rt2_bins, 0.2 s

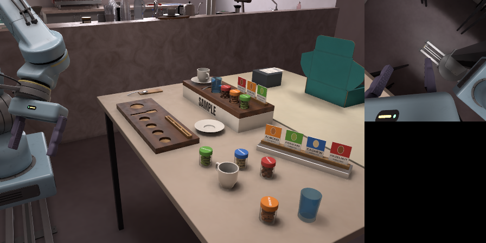R 130 -352 251, -44 -45 -77, -76 65 5, 72. Base. Camera 179 -972 542, 41 81 -42, 89 -45 0

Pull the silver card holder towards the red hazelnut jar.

0 128 128 128 128 128 128 0 128 86 128
